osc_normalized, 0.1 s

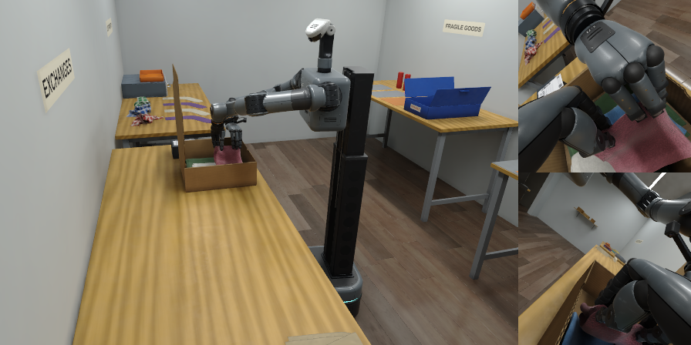R 435 -160 132, -7 43 -90, -13 89 44, 2, tips 13 32 124, 24 48 124, 6 52 127, -13 50 122. L 526 -147 133, -5 24 -97, -16 96 25, 2, tips 16 -34 124, 24 -51 125, 6 -52 126, -13 -47 121. Base. Camera 540 1792 860, -10 -91 -41, -99 10 1

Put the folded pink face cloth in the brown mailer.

[0.003, -0.040, -0.033, -0.019, 0.002, 0.008, 1.00, 0.000, 0.000, 0.000, 0.000, 0.000, 0.000, 0.000, 0.000, 0.000, 0.000, 0.000, 0.000, 0.006, -0.040, -0.031, 0.006, 0.006, 0.007, 1.00, 0.000, 0.000, 0.000, 0.000, 0.000, 0.000, 0.000, 0.000, 0.000, 0.000, 0.000, 0.000, 0.000, 0.000, 0.000]
